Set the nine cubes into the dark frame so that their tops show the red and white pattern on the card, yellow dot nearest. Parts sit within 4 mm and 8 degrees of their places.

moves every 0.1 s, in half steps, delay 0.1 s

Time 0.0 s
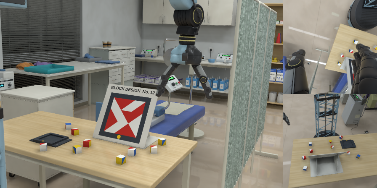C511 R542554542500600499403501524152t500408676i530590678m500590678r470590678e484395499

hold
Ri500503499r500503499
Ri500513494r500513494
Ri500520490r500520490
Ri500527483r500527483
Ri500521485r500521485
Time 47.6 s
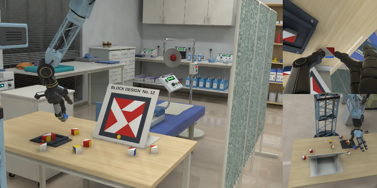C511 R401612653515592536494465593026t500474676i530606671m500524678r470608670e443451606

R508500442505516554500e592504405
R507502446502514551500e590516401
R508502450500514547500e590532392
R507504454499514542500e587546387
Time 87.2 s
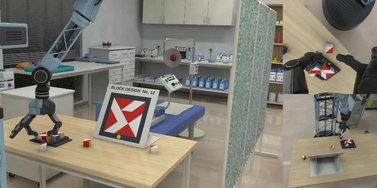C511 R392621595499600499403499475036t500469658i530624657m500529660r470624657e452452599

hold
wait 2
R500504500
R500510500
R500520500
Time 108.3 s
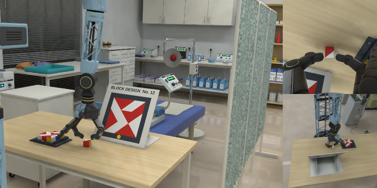C511 R441628612499600500402499519032t500470658i530623658m500526660r470623659e446444602

R501510499t500502499i500498501m500497499r500497502
R500506500t500502500i500501499m500497500r500501499
Rt500504500m500496500
Rt500504501m500496501
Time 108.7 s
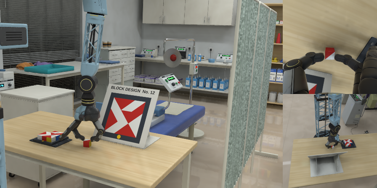C511 R441630612499600500402499519027t500472658i530621661m500523659r470622659e446446602

Rt500504500m500496500
Rt500504500m500495500
Rt500500499m500499499
Rt500501498i500499500m500496498r500497503
Ri500496503r500494505
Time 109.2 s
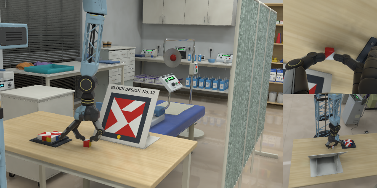C511 R441630612499600500402499519022t500475658i530623659m500520660r470624657e446446602

Rt500503499i500495504m500495498r500492506
Ri500497502r500492506
Ri500499500r500492505
Ri500501499r500494505
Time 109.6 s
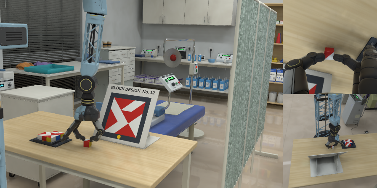C511 R441630612499600500402499519022t500474658i530613666m500520660r470616663e447446602

Rr500494504
R500496500i500504497r500495504
R500490500r500495503
R497472500
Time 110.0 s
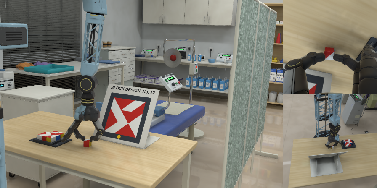C511 R441630612499600500402499519022t500475658i530610669m500520660r470608669e446446602

R493454502500496500500
R479444511500484500500
R461444521499472501500
R439458533499458501500
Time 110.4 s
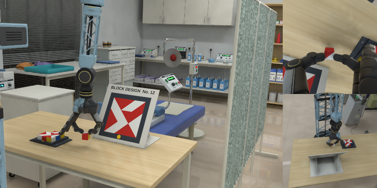C511 R438620613499600501401499512022t500475658i530610669m500520660r470606671e443438603

R422476542500444500500
R411490545500436500500
R405496548500432500500
R403500551499432499500
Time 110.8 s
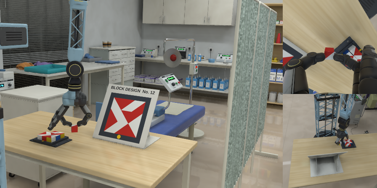C511 R420615622499600500405499470022t500475658i530610669m500520660r470606671e425431612

R403500551499432499500
R407500550500434500500
R412502547500438500500
R428508539500448500500
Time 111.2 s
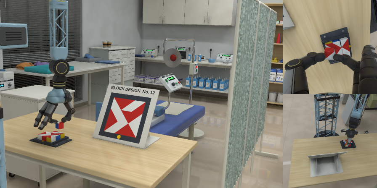C511 R400615633499600499431499427022t500475658i530610669m500520660r470606671e400431623

R442514530500460500500
R464518521501474501500
R483518509501488501500
R494512503500496500500
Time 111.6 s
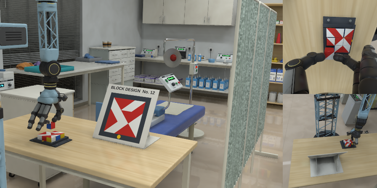C511 R389618639499600499453499412022t500475658i530610669m500520660r470606671e385434627

R499506501
hold
hold
R500500500
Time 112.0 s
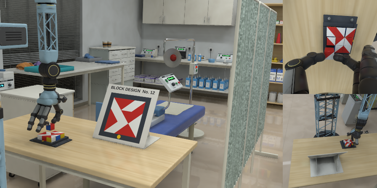C511 R389620639500600498454499411022t500475658i530610669m500520660r470606671e385436628

hold
hold
hold
hold
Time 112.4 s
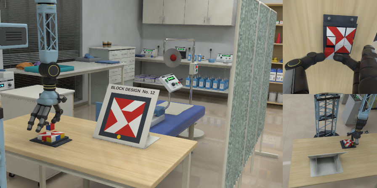C511 R389620639500600499454499411022t500475658i530610669m500520660r470606671e385436628

R500502500501498501500
R499506499503500500500
R500510497503500500500
R499510499
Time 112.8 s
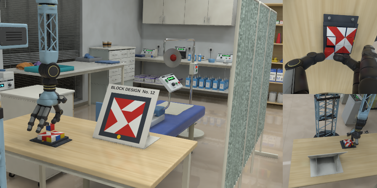C511 R388621639500600500454500411022t500475658i530610669m500520660r470606671e386437628

R501510499501500501500
R503510497
R503510494
R501510496
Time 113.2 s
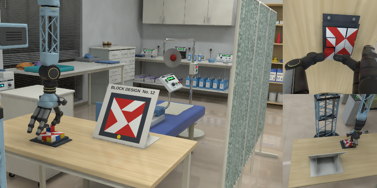C511 R389623638499600500454500411022t500475658i530610669m500520660r470606671e389439628

R503508494
R504508493
R503510494
R500510497
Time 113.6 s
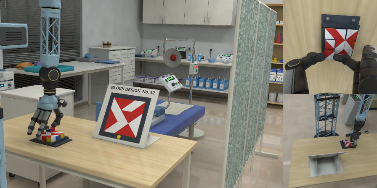C511 R389625637499600500454500411022t500475658i530610669m500520660r470606671e391441628

R500510500
R500510500
R500508500
hold
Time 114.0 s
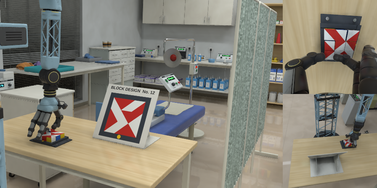C511 R389627637499600500454500411022t500475658i530610669m500520660r470606671e392443628

hold
hold
R500502500t500502499i500502499m500498499
Rt500499500i500501500m500499500
R500502500m500501500
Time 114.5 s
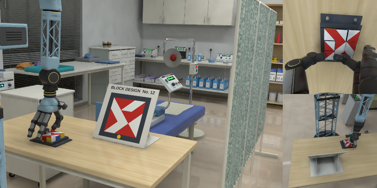C511 R389628637499600501454500411022t500474658i530611669m500520660r470606671e392444628

hold
Rt500498500i500502498m500504500r500503498
Rt500495500i500508494m500507500r500511493
Rt500495500i500507495m500508500r500513491
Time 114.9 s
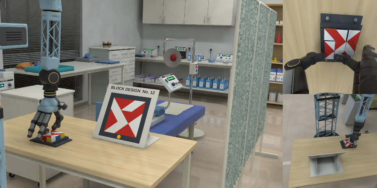C511 R389628637499600501454500411025t500473658i530609669m500522660r470607670e392444628

R500498500i500513490r500513491
R500494500i500509492m500503500r500509493
R500482500i500505495
R499470499t500501500i500505496m500499500r500502498
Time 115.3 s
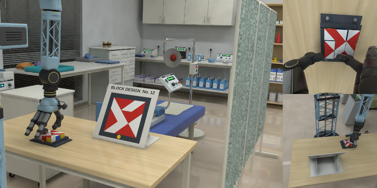C511 R389627637499600501454500411036t500469658i530619662m500529660r470622660e392443628

R497450497t500497500i500503497m500503500r500501499
R491430495t500494501i500506494m500506501
R486414492499500499500t500490506i500505496m500510506r500501499
R481410488t500491508i500506494m500509509
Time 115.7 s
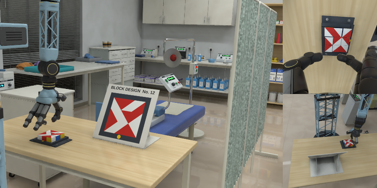C511 R388615636499600501454500411043t500466659i530619662m500533661r470624658e390433626

R477426487497500500500i500503497
R477446487497500500500i500505496m500502503
R480470489t500498502i500503497
R486488492t500501500
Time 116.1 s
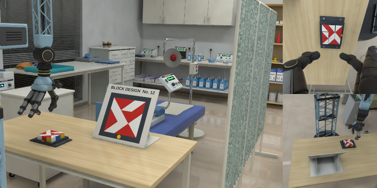C511 R383600634499600500454500411059t500458667i530620661m500540669r470624657e382418621

R493498496497500500500t500501499i500505496
R499500499t500501499i500505496
hold
Rt500499500i500503497
